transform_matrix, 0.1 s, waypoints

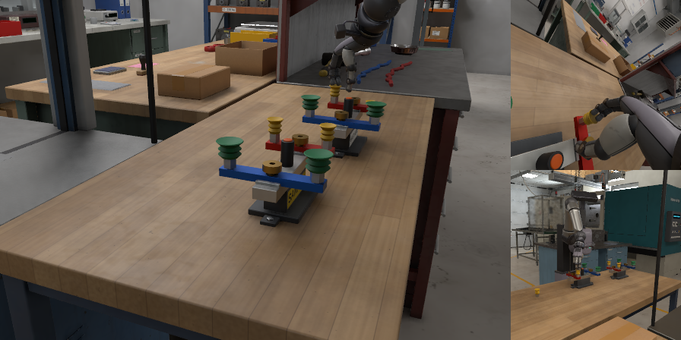R 432 -403 1008, 1 -2 -100, 57 -82 2, 47, tips 13 10 105, 20 71 105, 5 69 105, -8 34 55. Base. Camera 333 636 1204, 25 -90 -37, -96 -28 2
matrix: 0.819 0.574 0.014 0.432 0.574 -0.818 -0.018 -0.403 0.001 0.023 -1.000 1.008; gripper: 0.047; thumb: 0.013 0.010 0.105; index: 0.020 0.071 0.105; middle: 0.005 0.069 0.105; ring: -0.008 0.034 0.055
base: 0.000 0.000 0.000

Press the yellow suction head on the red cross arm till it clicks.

matrix: 0.817 0.577 -0.002 0.432 0.577 -0.817 0.000 -0.403 -0.002 -0.001 -1.000 1.013; gripper: 0.044; thumb: 0.012 0.013 0.104; index: 0.020 0.068 0.105; middle: 0.005 0.068 0.106
